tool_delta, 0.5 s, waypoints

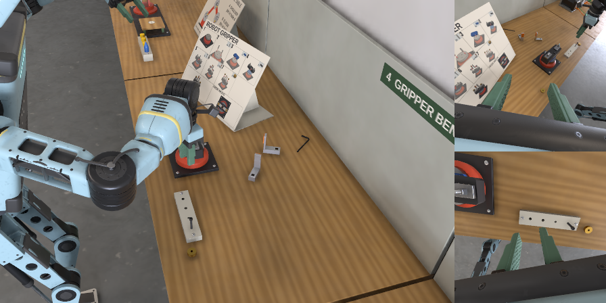R -109 762 921, 0 100 0, 59 0 -80, 30. L -313 569 1468, 62 57 -54, -65 0 -76, 60. Base. Camera 938, 0 63 78, 100 -1 0

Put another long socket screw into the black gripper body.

R440602555500499458500 L500500500500500500500
